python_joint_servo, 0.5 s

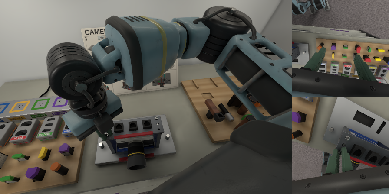R joints 131 17 -91 112 -80 88 77, 396 -10 145, 0 0 -100, 31 -95 0, 8. L joints 154 62 -93 125 -61 102 -139, 368 271 270, 0 0 -100, 42 91 0, 70. Torso joints 366. Base. Head -27 47. Camera 200 -36 467, 61 -31 -73, -45 -89 0
right.servo_j([2.279, 0.288, -1.581, 1.949, -1.389, 1.544, 1.345])
right.gripper.move(0.008)
left.servo_j([2.694, 1.083, -1.629, 2.187, -1.061, 1.789, -2.426])
left.gripper.move(0.070)
torso.move(0.366)
base.move(0.000, 0.000, 0.000)
head.move(-0.465, 0.812)

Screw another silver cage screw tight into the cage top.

right.servo_j([2.355, 0.286, -1.653, 1.955, -1.345, 1.464, 2.473])
right.gripper.move(0.001)
left.servo_j([2.695, 1.084, -1.628, 2.187, -1.061, 1.789, -2.428])
